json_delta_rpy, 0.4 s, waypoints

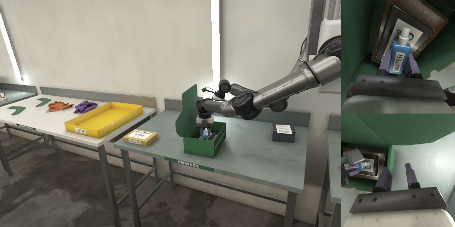R 592 -189 169, 48 7 -88, 20 -98 3, 35. L 593 -14 90, 1 0 -100, -99 -16 -1, 33. Base. Camera 300 1194 710, 36 -86 -36, -93 -35 -9

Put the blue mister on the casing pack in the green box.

{"right": {"rotation": {"roll": 0.1, "pitch": 0.1, "yaw": -0.7}}, "left": {"position": {"x": 0.3, "y": 0.5, "z": -12.2}, "rotation": {"roll": 0.0, "pitch": 0.1, "yaw": 0.9}, "grip": 0.49}, "base": {"forward": 0.3, "left": -0.2, "turn_left": 0.0}}
